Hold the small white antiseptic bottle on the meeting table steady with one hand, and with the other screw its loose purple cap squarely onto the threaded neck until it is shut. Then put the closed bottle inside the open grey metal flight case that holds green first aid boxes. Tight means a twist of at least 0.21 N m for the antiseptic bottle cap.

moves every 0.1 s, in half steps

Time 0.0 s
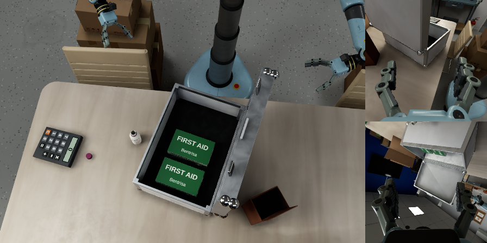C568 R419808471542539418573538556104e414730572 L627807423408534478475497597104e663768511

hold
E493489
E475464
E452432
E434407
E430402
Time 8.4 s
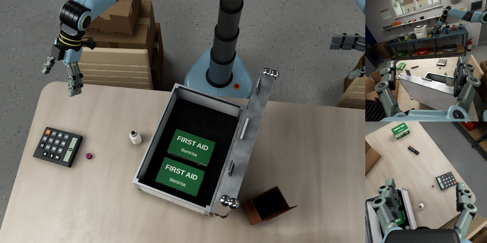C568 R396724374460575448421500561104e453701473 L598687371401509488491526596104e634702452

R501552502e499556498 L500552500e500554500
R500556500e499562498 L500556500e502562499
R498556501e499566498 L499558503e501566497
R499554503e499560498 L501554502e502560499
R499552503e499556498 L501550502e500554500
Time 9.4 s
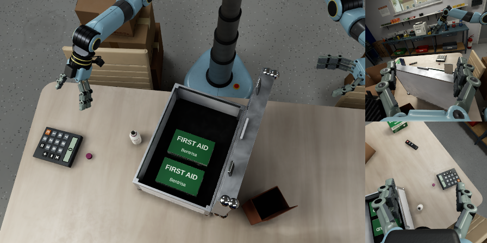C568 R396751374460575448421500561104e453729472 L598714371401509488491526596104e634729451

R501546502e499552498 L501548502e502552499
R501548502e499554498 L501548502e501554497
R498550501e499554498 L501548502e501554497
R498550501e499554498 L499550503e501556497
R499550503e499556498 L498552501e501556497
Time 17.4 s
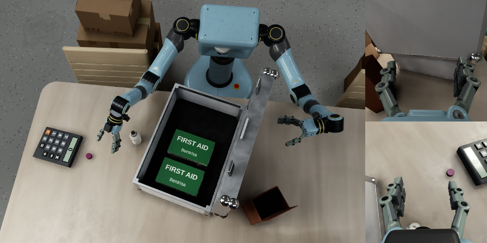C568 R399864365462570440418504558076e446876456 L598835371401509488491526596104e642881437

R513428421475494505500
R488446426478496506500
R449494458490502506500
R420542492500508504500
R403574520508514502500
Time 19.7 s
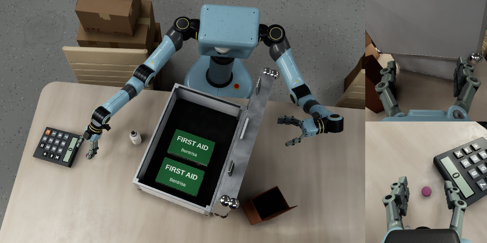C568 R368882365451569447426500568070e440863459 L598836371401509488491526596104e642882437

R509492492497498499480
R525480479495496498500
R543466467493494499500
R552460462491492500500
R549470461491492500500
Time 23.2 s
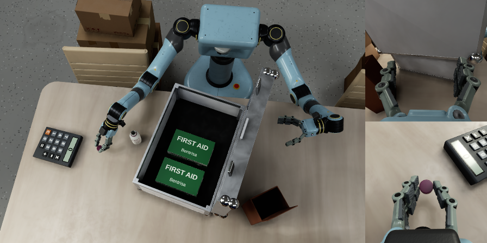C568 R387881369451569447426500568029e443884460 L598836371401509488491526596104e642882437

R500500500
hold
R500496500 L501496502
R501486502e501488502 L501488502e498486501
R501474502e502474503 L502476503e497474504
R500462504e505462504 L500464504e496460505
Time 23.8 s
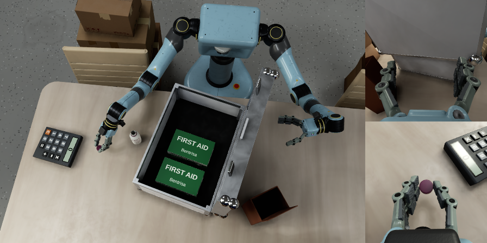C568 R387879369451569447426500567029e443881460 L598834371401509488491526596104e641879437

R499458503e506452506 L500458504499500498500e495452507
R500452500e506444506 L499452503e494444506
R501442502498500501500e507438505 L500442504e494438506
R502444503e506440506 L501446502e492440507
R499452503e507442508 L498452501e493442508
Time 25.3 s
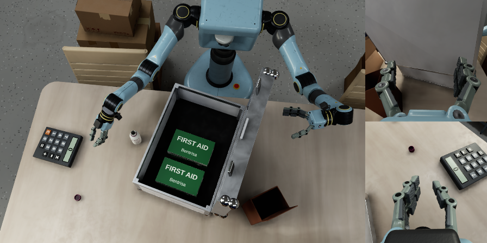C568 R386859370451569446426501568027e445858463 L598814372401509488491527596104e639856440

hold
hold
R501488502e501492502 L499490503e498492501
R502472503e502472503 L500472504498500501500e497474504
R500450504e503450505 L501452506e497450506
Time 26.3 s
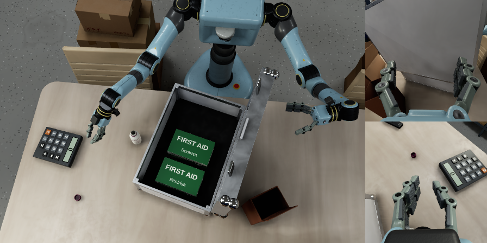C568 R386846370451568446426501567027e447841464 L598801372401509489491527596104e638841442

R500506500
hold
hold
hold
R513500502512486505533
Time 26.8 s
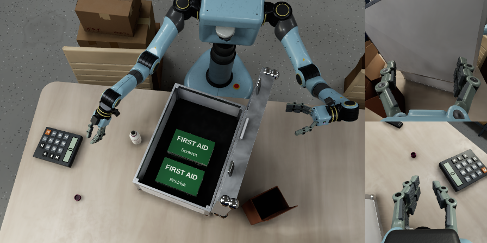C568 R386847370451569446426500567027e447842464 L598802372401509489491527596104e638840442

R527504503525470509500
R543508508540454514500
R553510512547444515500
R560514512549438514500
R559514515548434512500
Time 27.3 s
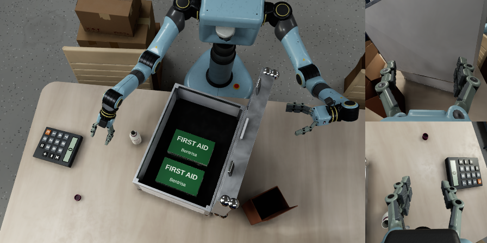C568 R395849371462579453409478536060e450837462 L598802372401509489491527596104e638840442

R560516517545432511500
R559518520544432509500
R561522523542430506500
R560522526541428504500
R561522527538428502500
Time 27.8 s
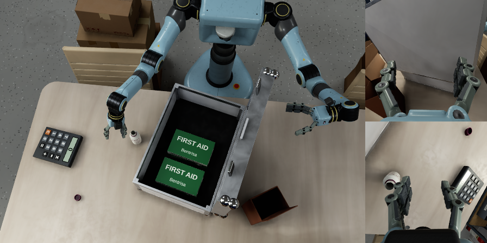C568 R412855376481594471413470461060e454832460 L598802372401509489491527596104e638840442

R561522530537428500500
R559522531535428497500
R557520532533430493500
R546516529526442492500
R534512524519456494500
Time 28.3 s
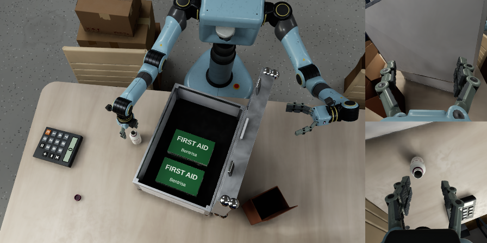C568 R426860383495600491452490413060e457828458 L598802372401509489491527596104e638840442

R519506514511474496500
hold
R501498502
hold
hold
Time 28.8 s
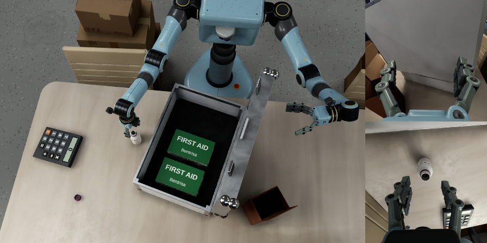C568 R429861385498600496462496408060e458827458 L598802372401509489491527596104e638840442

R495508491494500501486
R490518483492500502500
R491536489498500501500
R499546503505502497500
R502552512509502495500
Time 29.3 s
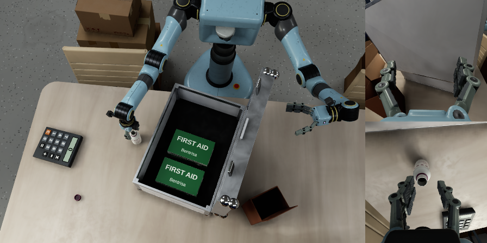C568 R428869384499600496461496408046e458828458 L598802372401509489491527596104e638840442

R503548514509500495500
R503530510
R503510505502500499500
hold
hold
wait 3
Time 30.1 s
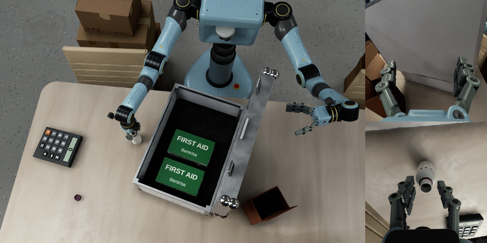C568 R428874385500600499461499408046e458832458 L598802372401509489491527596104e638840442

R500498500500500500469
hold
hold
hold
hold
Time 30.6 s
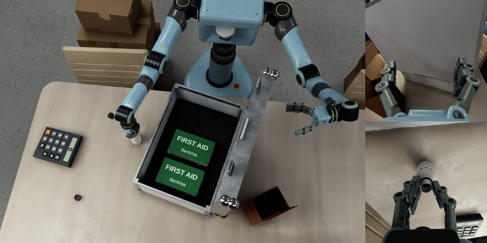C568 R428874385500600499461499408023e458831458 L598802372401509489491527596104e638840442

hold
R499494503
R500484504
R500474504
R503472505
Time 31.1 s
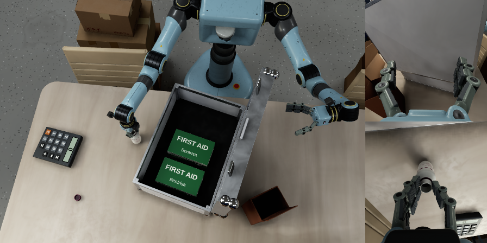C568 R428871385500600499461499408023e458831458 L598802372401509489491527596104e638840442

R502478503
R501488502
hold
R501498502
hold
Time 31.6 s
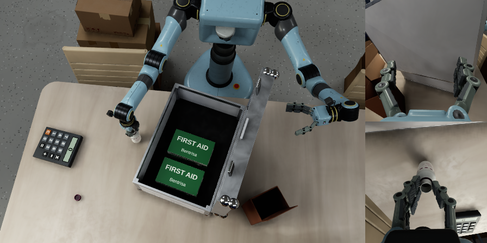C568 R428869386500600499461499408023e458829458 L598802372401509489491527596104e638840442

hold
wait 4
R488492491493502504500 L499504503
R478484480485504506500 L499510503
R465478471478506510500 L500514500
R460476465475506512500 L501514502
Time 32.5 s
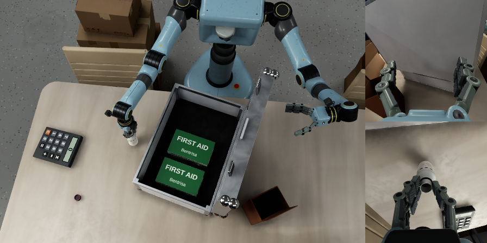C568 R425867382496600491459490409023e457830459 L598804372401509489491527596104e638842443

R454474464473506513500 L501514502
R454470464470506512500 L501514502
R453470465470506512500 L500514500
R454470466471506514500 L498514501
R453472469471506514500 L499514503
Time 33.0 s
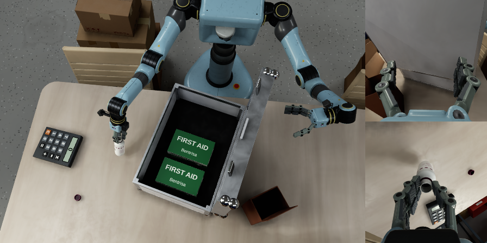C568 R413861373485593468457464417023e453832460 L598808372401509489491527596104e638845443

R454476471471506514500 L501514502
R452480472472506516500 L501514502
R453484474472506516500 L501512502
R452490476472506516500 L501514502
R452494479472506516500 L499514503
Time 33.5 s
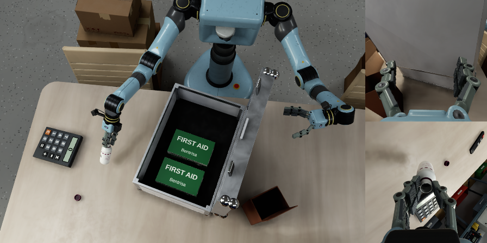C568 R401857366471580448459440431023e450839462 L598811372401509489491527596104e639848444

R453502481473506517500 L498514501
R454506484476504518500 L500512500
R462510489479504516500 L501512502
R471506493484502512500 L501512502
R486502499490502506500 L501508502
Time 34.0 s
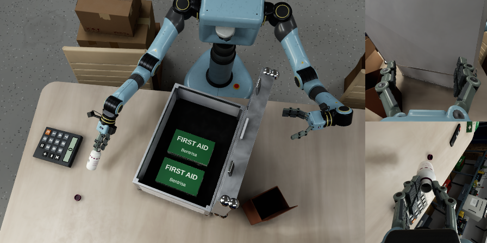C568 R391858362460565436466424444023e447849466 L598815372401509489491527596104e639851445

R494500501495500503500
R501498502
hold
hold
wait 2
L502496503
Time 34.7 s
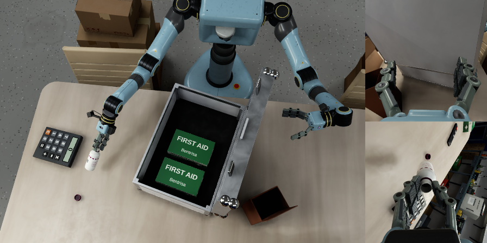C568 R390859362459562434467422447023e447851467 L598815372401509489491527596104e639851445

hold
hold
hold
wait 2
R501496502e499504498 L499498503e499504498
Re498508497 Le500508496
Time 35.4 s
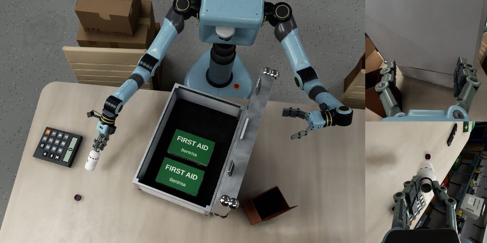C568 R390859362459562434467422447023e447851466 L598815372401509489491527596104e639851445

R498496501e497512495 L501496502e501510493
Re496514493 Le501510493
R501494502e498518492 L501496502e500514491
Re498520492 Le499516489
R501496502e497524490 Le500518488
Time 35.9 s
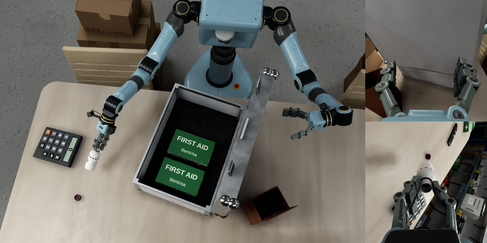C568 R390859362459563434467422447023e446855465 L598815372401509489491526596104e639854443

Re496524489 Le499518487
Re495526487 L499496503e498520485
R501494502e497526486 Le498520485
Re497526486 Le498520485
Re497526486 Le498520485
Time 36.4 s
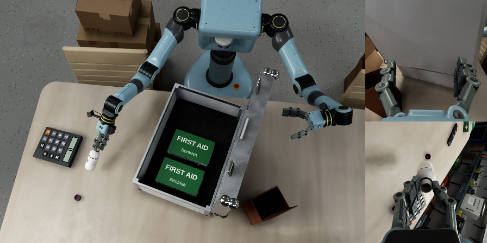C568 R390858362459563434467422447023e445861462 L598815372401509489491527596104e639859439

Re496526484 Le498520485
Re496526484 Le497520483
Re496524484 Le497518483
Re496524484 Le497518483
Re497524483 Le497518483
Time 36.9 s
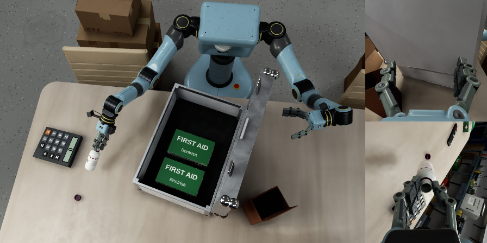C568 R390858362459563434467422447023e444868458 L598815372401509489491527596104e638863435

Re497524483 Le497518483
Re497522483 L501498502e497518483
R499496503e497522483 Le497516483
R499498503e497522483 Le496516484
Re498520485 Le496512489
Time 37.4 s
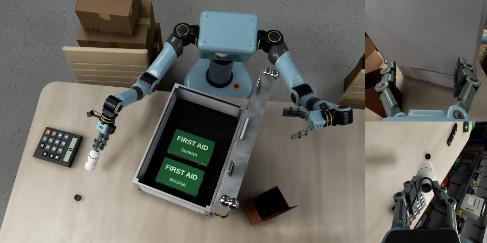C568 R390858362459563434467422447023e443873453 L598815372401509489491526596104e637867430

R501498502e499516487 L499500503e496512489
R501498502e500512488 Le498510492
Re500512491 Le498510492
R500500500e501508493 L500500500e499506494
Re501508493 Le500504496
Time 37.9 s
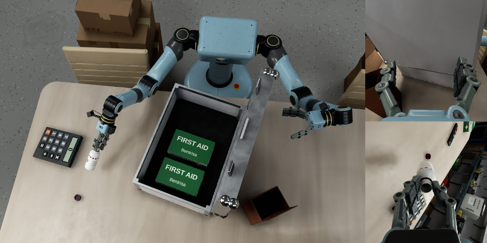C568 R390859362459563434467422447023e443876451 L598815372401509489491527596104e637869428

R500500500
hold
hold
R501498502
hold
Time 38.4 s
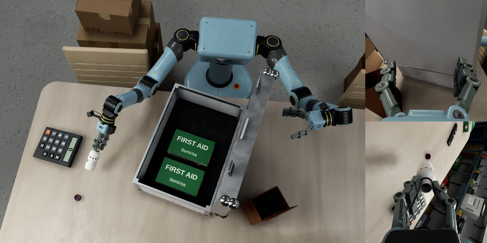C568 R390859362459562434467422447023e443877450 L598815372401509489491527596104e636869428

hold
hold
R501496502e501502497 L501498502e499502498
Re500504496 Le498502497
Re501506493 L501498502e497504495
Re500508491 Le496504493
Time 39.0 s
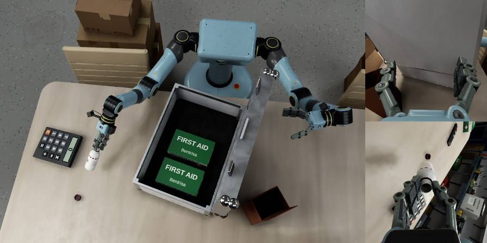C568 R390858362459563434467422447023e443877449 L598815372401509489491526596104e636870427

R499498503e500512488 Le498506492
R500500500e500510491 L498500501e496508493
Re501508493 L499500503e497506495
hold
hold
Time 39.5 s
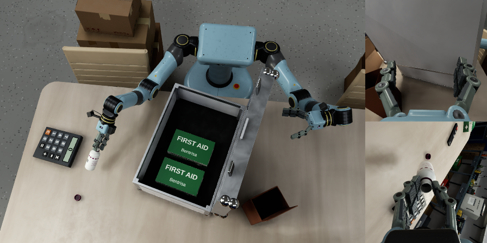C568 R390859362459563434467422447023e443879447 L598815372401509489491527596104e635871426

hold
hold
hold
R498498501498500501500
R492486498495500503500 L501498502
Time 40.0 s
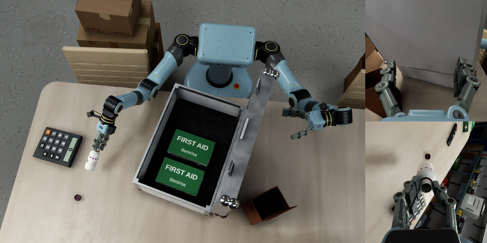C568 R390858362458562433468421447023e443879447 L598815372401509489491527596104e635871426

R483472491489500504500
R475460484482502505500
R470456483479502507500
R469456481478502510500
R469458481478502510500
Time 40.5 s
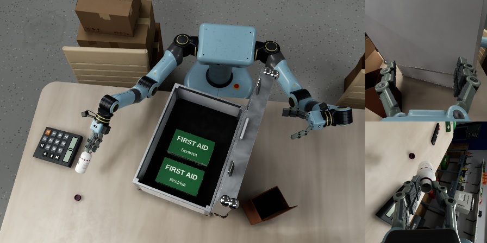C568 R383849357455549425472413460023e443874449 L598815372401509489491527596104e635871426

R468466476478502510500
R466476473478502510500
R467496466480500509500
R471514461483500510500
R477532460486500508500
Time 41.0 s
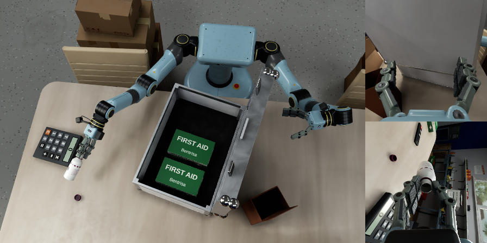C568 R375848349451533419479406475023e442872450 L598815372401509489491527596104e635871426

R483544461491500508500
R488554466494500506500
R491558468496500505500
R495560471497500504500
R497560474497500504500
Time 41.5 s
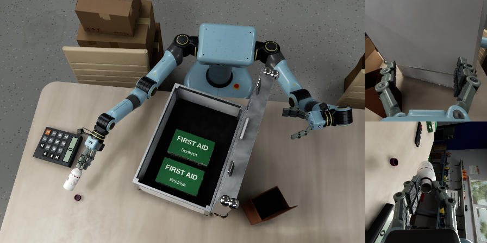C568 R373862340450527418483404478023e442876449 L598815372401509489491527596104e635871426

R499560478499500503500
R498562480499498503500
R499560482500498504500
R498562485
R501558486
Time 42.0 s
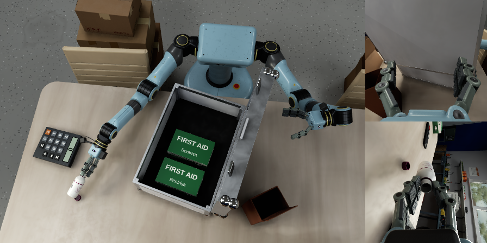C568 R372876336450526417485403478023e442882448 L598815372401509489491527596104e635871426

R502552487501500502500
R501532493
hold
hold
hold
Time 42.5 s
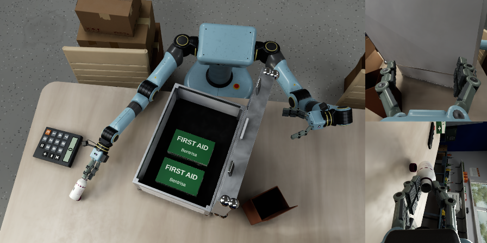C568 R373884334450526418486404478023e443883447 L598815372401509489491527596104e635871426

hold
R499502503500498500500
R499506503498496501500
R498510501
R498510501
R500506500
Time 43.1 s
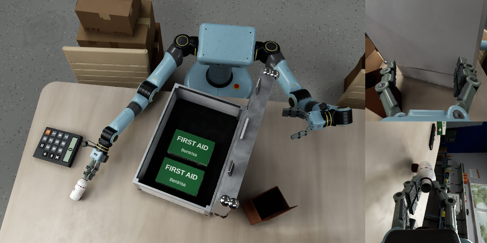C568 R372886334451526417486403478023e442886448 L598815372401509489491527596104e635871426

R500504500
R502502499500500500500
R501500502
R502498503
R502498508
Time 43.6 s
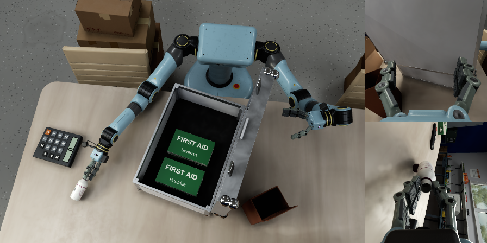C568 R372887334451526417486404477023e442887448 L598815372401509489491527596104e635871426

R505498509
R506498510
R501502502
R501496502
hold
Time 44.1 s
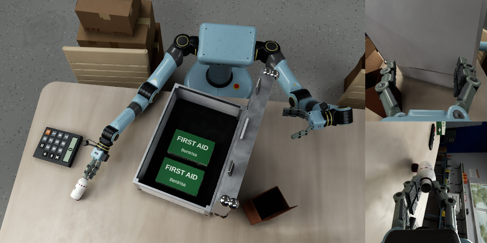C568 R373886335451526417486403478023e442890448 L598815372401509489491527596104e635871426

hold
R499508498
R498500501
R498490501
R498486501
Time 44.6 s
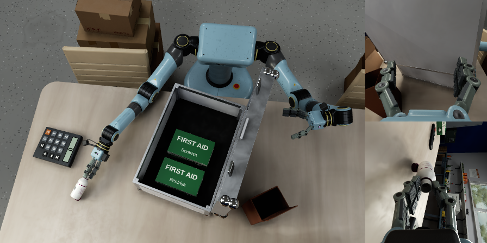C568 R373886335451527417486404477023e442890448 L598815372401509489491527596104e636871426

R500478500 L498496501
R502478503
hold
hold
R500498500498500501500
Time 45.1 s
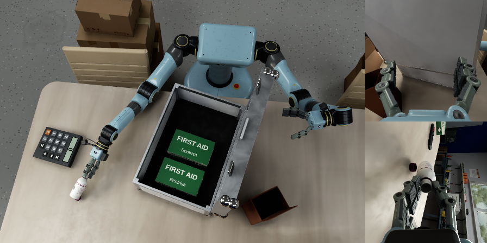C568 R373883335451527417486404477023e442888448 L598815372401509489491527596104e635871426

hold
R498500497500502500500
R498502492
R501502493498502501500
R501506497
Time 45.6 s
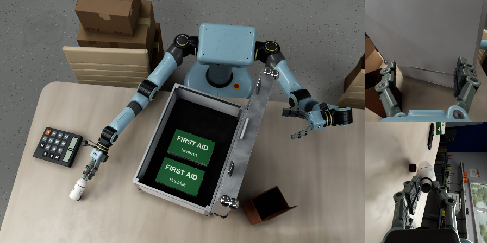C568 R372884334450526417486403478023e443883447 L598815372401509489491527596104e635871426

R499512498
R497510499
R498506501
R498506501
R500506500
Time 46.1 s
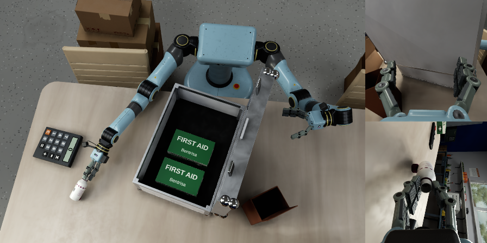C568 R372886333450526417486403478023e443883447 L598815372401509489491527596104e635871426

R501504502
R501502502
hold
hold
hold
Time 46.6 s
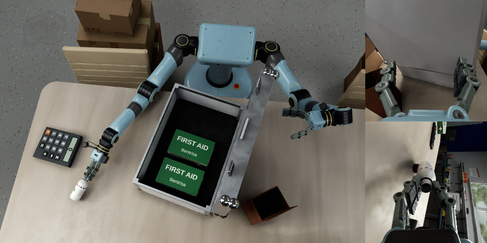C568 R372887333450526417486403478023e443885447 L598815372401509489491527596104e635871426

hold
R500500500
hold
R501498502502500499500
R502496503503500498500
R503494505505500497500
